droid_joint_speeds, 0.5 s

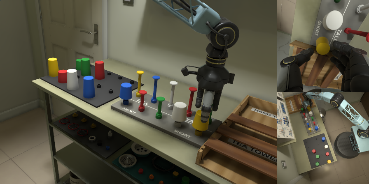R joints 47 60 2 59 2 58 -72, 689 -626 130, 7 2 -100, 90 43 7, 58, tips 0 -42 176, 30 39 178, 0 40 178, -30 39 178. Torso joints 610. Camera -3 -940 540, 65 61 -44, 70 -71 6

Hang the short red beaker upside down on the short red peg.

[-0.09, -0.37, 0.01, 0.57, 0.00, -0.21, 0.10, 0.62, 0.000, 0.000, 0.000, 0.000, 0.000, 0.000, 0.000, 0.000, 0.000, 0.000, 0.000, 0.000, 0.000]
